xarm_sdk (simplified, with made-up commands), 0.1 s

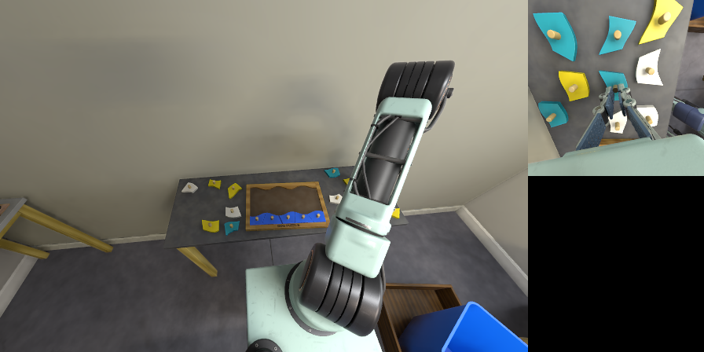R 402 -361 41, -1 0 -100, -98 -20 1, 11. Base. Camera -5 127 741, 62 -6 -78, -10 -99 0
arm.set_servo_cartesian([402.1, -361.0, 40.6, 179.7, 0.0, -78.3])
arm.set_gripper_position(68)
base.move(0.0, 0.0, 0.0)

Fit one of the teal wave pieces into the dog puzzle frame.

arm.set_servo_cartesian([402.2, -360.0, 56.6, 179.8, -0.1, -78.2])
arm.set_gripper_position(37)
base.move(-0.2, -0.1, 0.0)
